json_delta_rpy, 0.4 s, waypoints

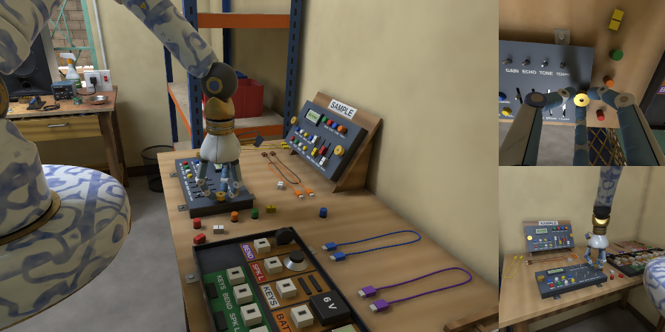R 423 161 50, 0 0 -100, -44 -90 -1, 22, tips 0 -18 146, 15 9 146, -20 9 147. Base. Camera 269 -465 426, 30 85 -43, 95 -32 1

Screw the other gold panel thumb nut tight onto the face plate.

{"arm": {"position": {"x": -1.1, "y": -1.2, "z": 0.2}, "rotation": {"roll": -0.1, "pitch": 0.0, "yaw": 54.3}, "grip": 0.19, "thumb": {"thumb_x": 0.0, "thumb_y": -2.7, "thumb_z": -0.1}, "index": {"index_x": 3.2, "index_y": 1.6, "index_z": -0.5}, "middle": {"middle_x": 0.4, "middle_y": 0.6, "middle_z": -1.3}}, "base": {"forward": 0.0, "left": -0.1, "turn_left": 0.0}}
